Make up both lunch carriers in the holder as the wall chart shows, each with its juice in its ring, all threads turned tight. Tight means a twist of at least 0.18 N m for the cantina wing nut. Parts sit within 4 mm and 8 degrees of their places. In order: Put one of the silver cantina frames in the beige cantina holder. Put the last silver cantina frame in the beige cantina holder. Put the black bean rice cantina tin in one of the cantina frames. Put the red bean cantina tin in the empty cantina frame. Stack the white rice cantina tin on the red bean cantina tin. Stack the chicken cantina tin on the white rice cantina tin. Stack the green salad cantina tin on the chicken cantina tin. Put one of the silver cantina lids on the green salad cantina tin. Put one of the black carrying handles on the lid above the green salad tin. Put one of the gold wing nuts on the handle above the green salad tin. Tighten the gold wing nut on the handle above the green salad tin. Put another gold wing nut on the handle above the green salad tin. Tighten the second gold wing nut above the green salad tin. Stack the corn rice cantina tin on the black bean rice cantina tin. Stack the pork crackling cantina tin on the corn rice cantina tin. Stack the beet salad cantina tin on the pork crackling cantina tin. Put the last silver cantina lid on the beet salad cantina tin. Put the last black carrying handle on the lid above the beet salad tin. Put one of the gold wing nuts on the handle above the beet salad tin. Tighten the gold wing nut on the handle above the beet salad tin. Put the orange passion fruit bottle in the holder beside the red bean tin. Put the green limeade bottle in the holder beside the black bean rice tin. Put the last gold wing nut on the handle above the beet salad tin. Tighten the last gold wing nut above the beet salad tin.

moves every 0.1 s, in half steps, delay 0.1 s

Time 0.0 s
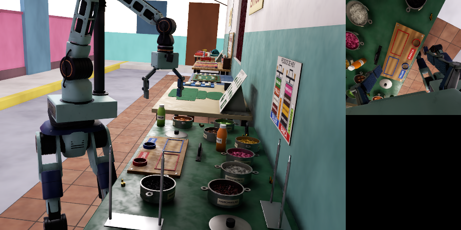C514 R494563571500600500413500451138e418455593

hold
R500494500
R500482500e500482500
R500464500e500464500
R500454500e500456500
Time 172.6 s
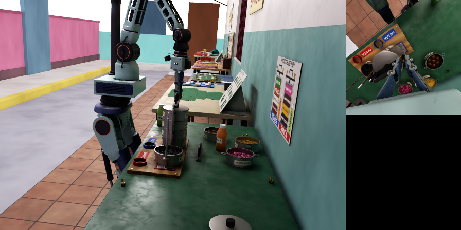C514 R511571637500600500546500589013e461439674

R500498500500520500500e515502522
R500498500500520502500e521504532
R500498498498518501500e521504532
R500498498498512500500
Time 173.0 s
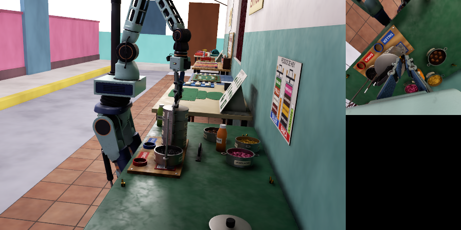C514 R511571638500600501560499580013e465440680

hold
hold
R500498498500500500511
hold
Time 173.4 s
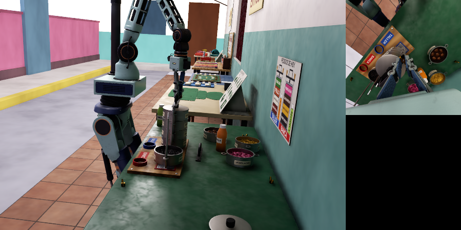C514 R511571638500600501561499579013e466440680

hold
hold
R500490500500472500500
R500470500500424500500
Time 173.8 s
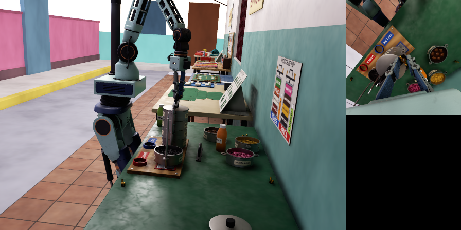C514 R511570637500600501555499584024e465439680

R500468500500394500500
R500484502500384500500
R500498502500382500500
R500500500500380500500
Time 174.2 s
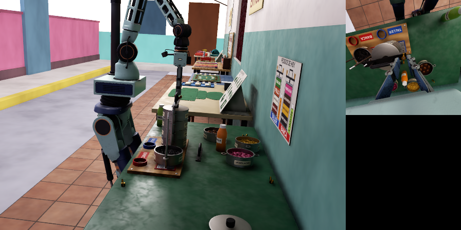C514 R511566637500600500473500596024e459438679

R498500500502382500500
R500500500502382500500
R500500500500382500500
R500500500500382500500
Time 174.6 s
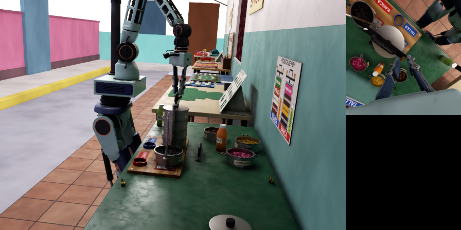C514 R511566637500600500413500550024e459438678

R500500500502380500500
R500502500502380500500
R500502500500380500500
R500500500500382498500
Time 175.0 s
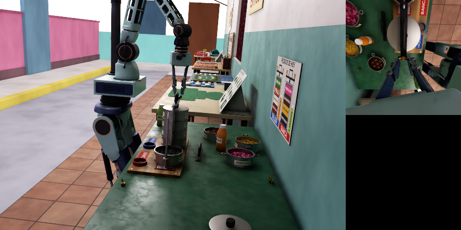C514 R511566637500600500407500463024e458438677

R500510500502408500500
R500530500500456500500
R500534500
R498516500
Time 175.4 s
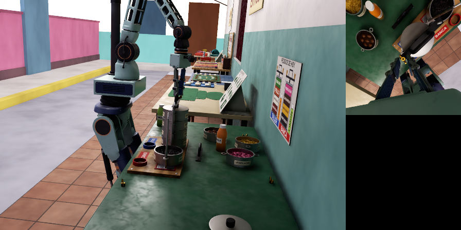C514 R511571637500600500439500420024e462439676

R500502500500522500476
R500500500500560500500
R500500500500586500500
R500500500500594500500
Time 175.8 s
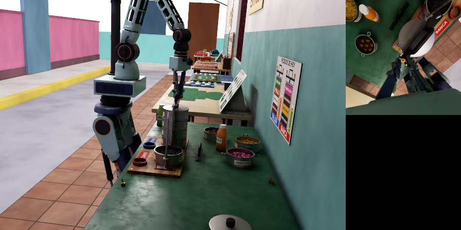C514 R511571637500600500419500442014e463439676

R500500500500596500500e507502512
R500498500500596502500
R500498500500594502500
R500498500498596500500
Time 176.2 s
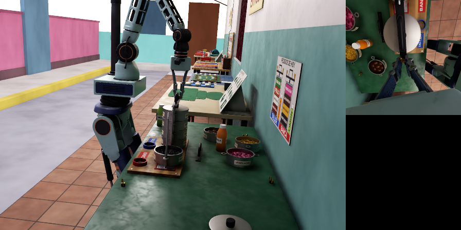C514 R511571637500600501400500510013e464440678

R500498500498590500500
R500498500500582500500
R500498500500576500500
R500498500500576500500
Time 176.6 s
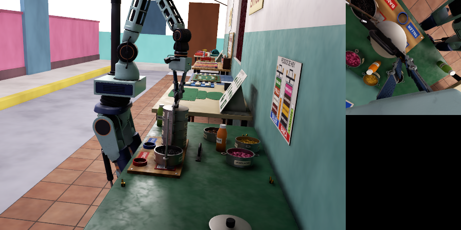C514 R511571637500600500427500568013e465440680

R500498500500558500500
R500498500500528500500
hold
hold
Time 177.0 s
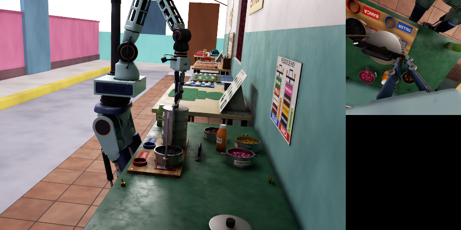C514 R511571637500600501452500588013e465440680

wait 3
R500496500
hold
hold
R500496500500522500500
R500496500500538502500
R498496500500528502500
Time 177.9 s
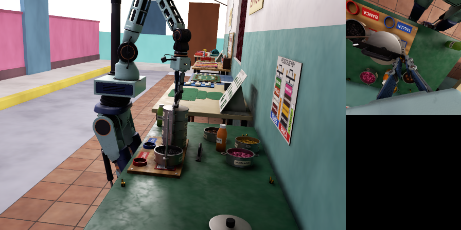C514 R511571637500600501464499593013e466440681

hold
hold
R498496500498504500511
hold
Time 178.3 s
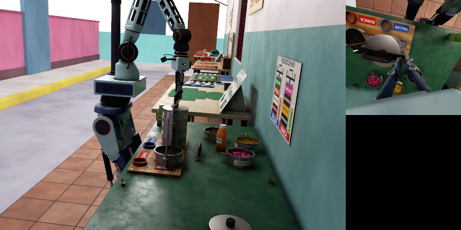C514 R511571637500600501467500595014e465440681

hold
hold
hold
hold
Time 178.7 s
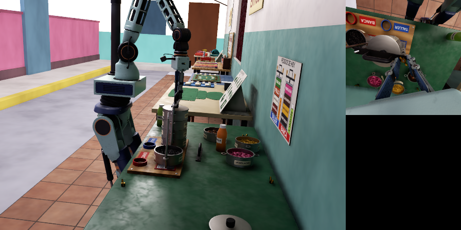C514 R511571637500600500469500595024e465440681

hold
hold
R500502500
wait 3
R500476500
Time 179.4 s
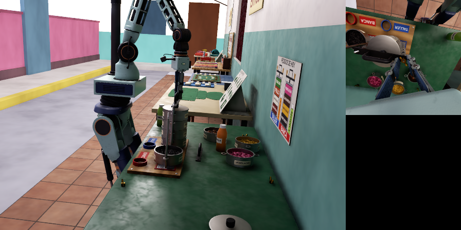C514 R511571637500600500469500595024e465440681

R502448500
R502430500
R504428501501498502500
R511448505501488502500
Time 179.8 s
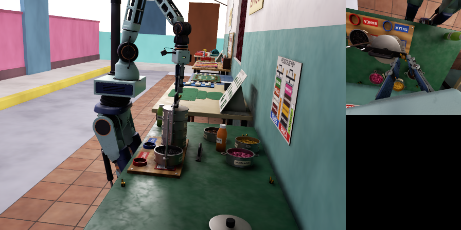C514 R511558637500600500468500595024e453437679

R520474509500478500500
R532500512500470500500
R536518515500466500500
R538526515500464500500
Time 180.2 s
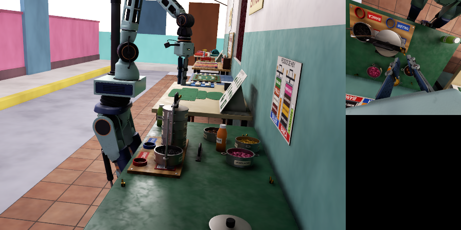C514 R516555639500600500452500588024e456438680

R538528515500462500500
R538526515502462500500
R538526513500462500516
R536526513500462498500
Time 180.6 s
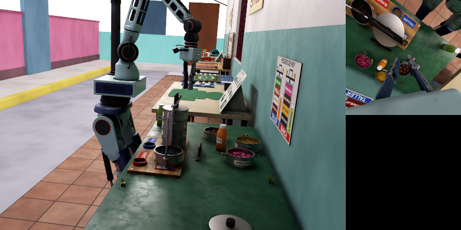C514 R524561643499600500430499571025e467440683

R538528515500462498500
R538528515500464498500
R538526515500464500500
R536524515500464500500
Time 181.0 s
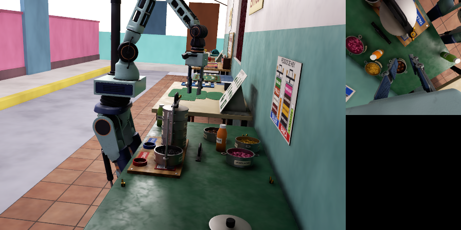C514 R533567646500600500412500548040e476444684

R536526515500462498500
R538528515500462498500
R538526513500464498500
R538526513500464500500
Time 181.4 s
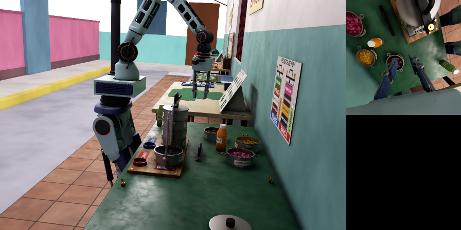C514 R541573649500600500402500521040e484447683

R536526515500464500500
R536528515500462498500
R538526515500462498500
R538526515500462498500
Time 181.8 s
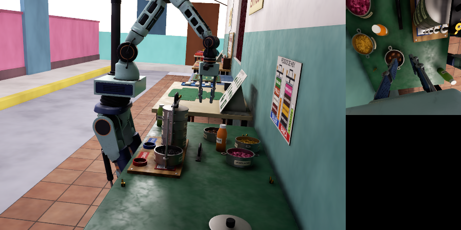C514 R549579652500600500400500493040e492452683

R538526515502464500500
R538526513500464500500
R536526513500464498500
R537526517500462498500
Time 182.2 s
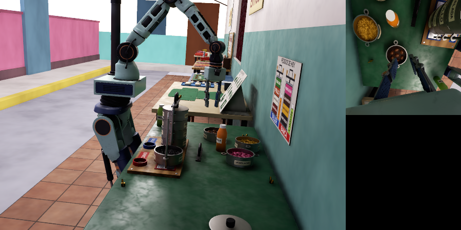C514 R557585655499600500406499466040e499457681

R536526515500462498500
R538528513500464498500
R538526515500464498500
R538526515500464500500
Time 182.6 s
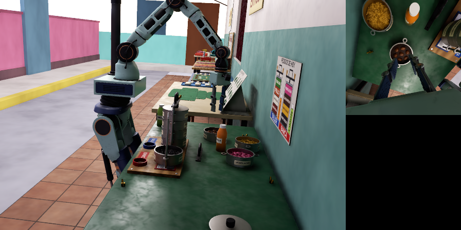C514 R566591659500600500422500438040e505463680

R538526515500462500500
R538528515500462498500
R536526515500464498500
R536526515500464498500
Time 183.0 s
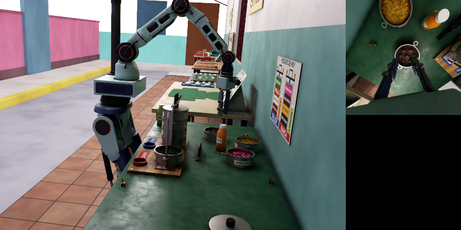C514 R575597662500600500442500418040e511469678

R538528515500462500500
R538528513500462500500
R538526515500464498500
R536526515502464499500
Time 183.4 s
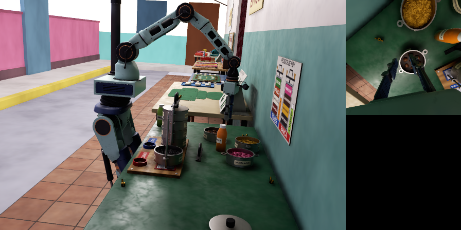C514 R582602665499600500465500406040e517477677

R536526515500462498500
R538526515500462498500
R538526515500464498500
R538528513500464500500
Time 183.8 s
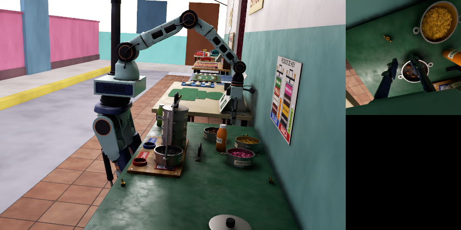C514 R590608668500600500492500400040e522486676

R538528513500464500500
R538526515500462498500
R538526515500462498500
R538528515500464498500
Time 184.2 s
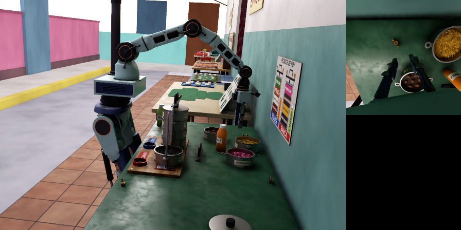C514 R598614671500600500521500402040e526497675

R538528515500464498500
R532524514500468498500
R526518510500472498500
R519512509500480500500
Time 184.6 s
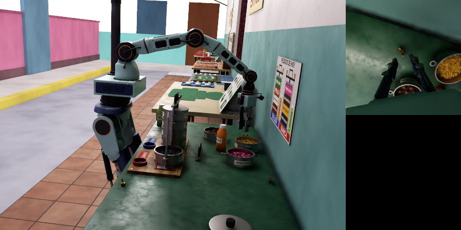C514 R605619674500600500545500411040e530507675

R511508505500490500500
R508506502500496498500
hold
hold
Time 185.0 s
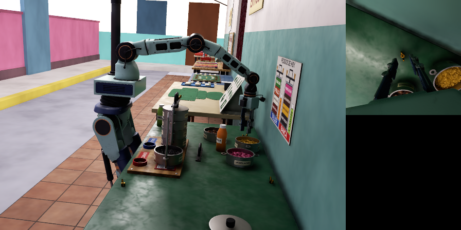C514 R608621675500600500551500414040e530510676

hold
hold
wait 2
R501514502500502500500
R503528505500504500500
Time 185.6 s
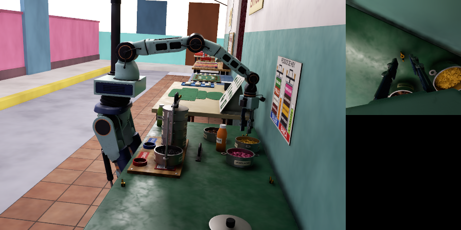C514 R608622675500600500551500414040e530511676

R503532505500504500500
R501526502500504500500
R500520500
R500516500
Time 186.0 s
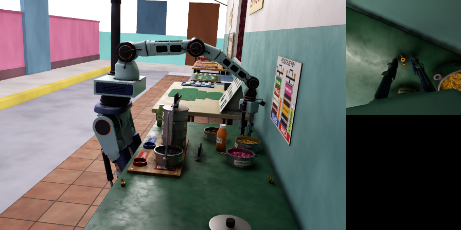C514 R608628676500600500549500413040e531516676

R500510500
hold
hold
R500498500500500500460
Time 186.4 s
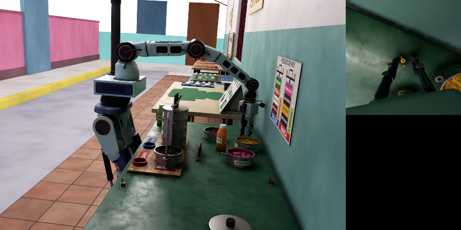C514 R608629676500600500549500413040e531517676

hold
R500500500
hold
hold
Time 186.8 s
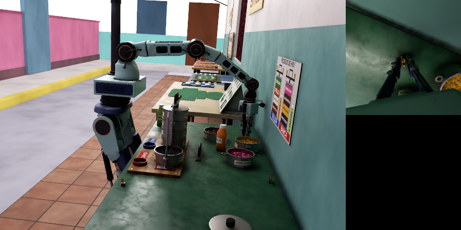C514 R608629676500600500549500413014e531517676

hold
hold
hold
R500474500
R499448498
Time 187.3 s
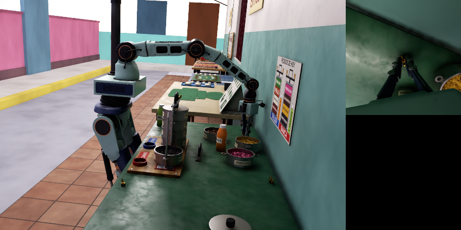C514 R608627676500600500549500413014e531516676

R484430488
R465430475
R446434458500502502500
R430442448500504502500
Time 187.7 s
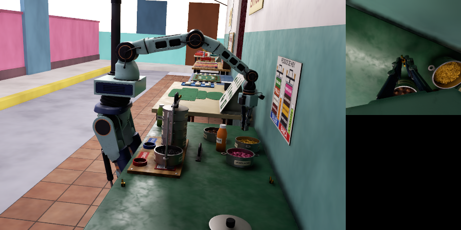C514 R603614672501600500548500413014e526497673

R423448443
R423448443
R423448443501502502500
R423448443
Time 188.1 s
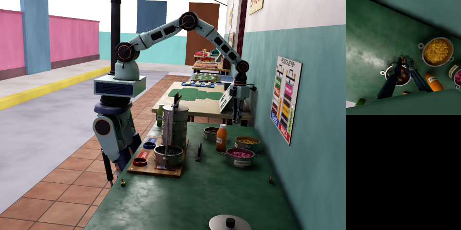C514 R587602660501600500547500412014e515477665

R425448443500504502500
R425448443e446440487
R425450445
R425450443501502502500
